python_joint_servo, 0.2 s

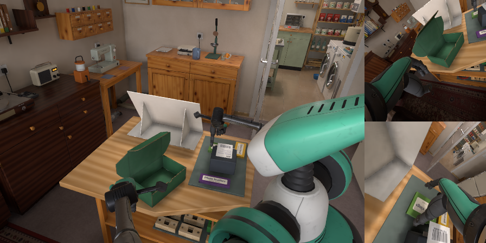R joints 70 56 -58 96 38 -103 91, 565 -379 76, 1 1 -100, 43 -90 0, 96, tips 15 -12 123, 23 105 125, 7 105 125, -10 40 67, -22 39 59. L joints 14 128 -10 131 -49 18 172, 442 237 170, 10 -16 -98, -86 47 -17, 30, tips 14 -24 124, 24 -69 125, 6 -69 125, -10 -40 66, -21 -39 60. Torso joints 230. Base. Camera -40 539 791, 59 -64 -49, -72 -69 3
right.servo_j([1.229, 0.983, -1.005, 1.674, 0.667, -1.790, 1.595])
right.gripper.move(0.096)
right.move_thumb(0.015, -0.012, 0.123)
right.move_index(0.023, 0.105, 0.125)
right.move_middle(0.007, 0.105, 0.125)
right.move_ring(-0.010, 0.040, 0.067)
right.move_little(-0.022, 0.039, 0.059)
left.servo_j([0.244, 2.234, -0.170, 2.288, -0.851, 0.322, 2.997])
left.gripper.move(0.030)
left.move_thumb(0.014, -0.024, 0.124)
left.move_index(0.024, -0.069, 0.125)
left.move_middle(0.006, -0.069, 0.125)
left.move_ring(-0.010, -0.040, 0.066)
left.move_little(-0.021, -0.039, 0.060)
torso.move(0.230)
base.move(0.000, 0.000, 0.000)

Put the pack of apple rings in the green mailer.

right.servo_j([1.196, 0.989, -1.047, 1.664, 0.654, -1.728, 1.636])
right.move_thumb(0.015, -0.012, 0.124)
right.move_index(0.023, 0.104, 0.125)
right.move_ring(-0.010, 0.041, 0.066)
left.servo_j([0.240, 2.234, -0.170, 2.287, -0.852, 0.320, 2.997])
left.move_thumb(0.015, -0.024, 0.124)
left.move_middle(0.006, -0.070, 0.125)
left.move_ring(-0.010, -0.040, 0.065)
